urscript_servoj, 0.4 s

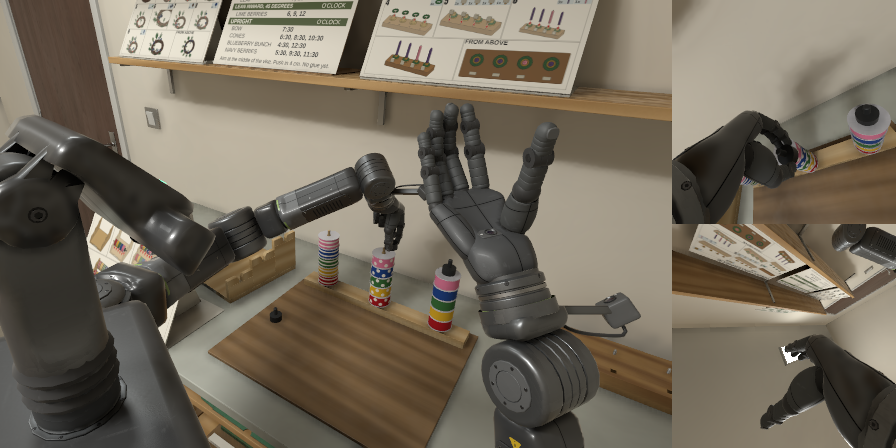R joints 53 14 -13 125 -95 21 -13, 368 -96 620, -7 7 99, 33 94 -5, 96, tips 15 -12 123, 21 106 124, 4 106 125, -13 107 122, -28 104 102. L joints 87 35 -59 72 44 -94 57, 644 300 240, 2 -4 -100, -85 -52 0, 23, tips 15 -26 124, 23 -64 125, 6 -65 125, -10 -42 57, -22 -42 51. Torso joints 302. Base. Camera 39 -307 692, 53 73 -43, 82 -58 2
servoj([0.9247, 0.2398, -0.2188, 2.1832, -1.6584, 0.3672, -0.2303]) # right
rq_move(0) # right
set_thumb([0.015, -0.012, 0.123]) # right
set_index([0.021, 0.106, 0.124]) # right
set_middle([0.004, 0.106, 0.125]) # right
set_ring([-0.013, 0.107, 0.122]) # right
set_little([-0.028, 0.104, 0.102]) # right
servoj([1.5099, 0.6117, -1.0353, 1.2528, 0.7760, -1.6360, 0.9914]) # left
rq_move(193) # left
set_thumb([0.015, -0.026, 0.124]) # left
set_index([0.023, -0.064, 0.125]) # left
set_middle([0.006, -0.065, 0.125]) # left
set_ring([-0.010, -0.042, 0.057]) # left
set_little([-0.022, -0.042, 0.051]) # left
set_torso([0.302])
set_base([0.000, 0.000, 0.0000])

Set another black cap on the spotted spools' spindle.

servoj([1.5623, 0.6163, -1.0190, 1.1163, 0.7679, -1.6070, 0.8914]) # left
rq_move(232) # left
set_thumb([0.016, -0.043, 0.119]) # left
set_index([0.022, -0.057, 0.123]) # left
set_middle([0.006, -0.056, 0.121]) # left
set_ring([-0.010, -0.043, 0.056]) # left
set_little([-0.021, -0.042, 0.051]) # left
